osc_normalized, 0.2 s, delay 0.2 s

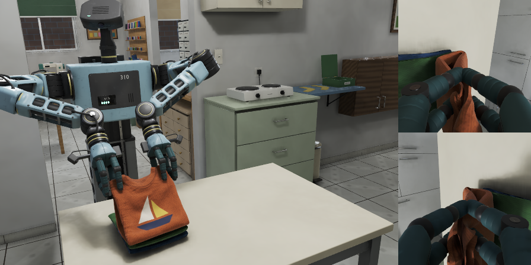R 580 -144 164, 71 3 -71, -71 -3 -71, 0, tips 19 -1 131, 19 7 133, -19 8 133, -19 -11 132. L 572 23 160, 70 3 -71, 71 3 70, 0, tips 18 2 131, 19 -7 133, -19 -11 133, -19 9 132. Base. Camera 1422 -300 548, -86 43 -27, 46 89 -4

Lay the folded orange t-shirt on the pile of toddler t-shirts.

[-0.067, 0.000, -0.060, 0.010, -0.045, -0.001, 1.00, 0.000, 0.000, 0.000, 0.000, 0.000, 0.000, 0.000, 0.000, 0.000, 0.000, 0.000, 0.000, -0.063, 0.001, -0.065, 0.001, -0.046, 0.001, 1.00, 0.000, 0.000, 0.000, 0.000, 0.000, 0.000, 0.000, 0.000, 0.000, 0.000, 0.000, 0.000, 0.000, 0.000, 0.000]
